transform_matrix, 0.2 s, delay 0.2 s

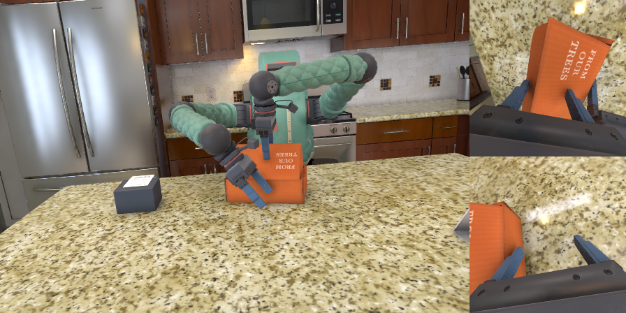R 1065 -53 966, 8 61 -79, 99 -14 0, 100. L 897 -41 1053, -13 2 -99, 98 -13 -13, 71. Base. Camera 1951 -3 1307, -96 -14 -24, -12 99 -8
right matrix: 0.109 0.990 0.085 1.065 0.780 -0.138 0.611 -0.053 0.617 0.000 -0.787 0.966; gripper: 0.100
left matrix: 0.135 0.983 -0.127 0.897 0.991 -0.133 0.019 -0.041 0.001 -0.129 -0.992 1.053; gripper: 0.071
base: 0.000 0.000 0.000

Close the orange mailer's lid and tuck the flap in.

right matrix: 0.110 0.990 0.086 1.065 0.780 -0.139 0.610 -0.053 0.616 0.000 -0.787 0.966
left matrix: 0.135 0.991 0.019 0.902 0.991 -0.135 -0.006 -0.042 -0.003 0.020 -1.000 1.052; gripper: 0.045
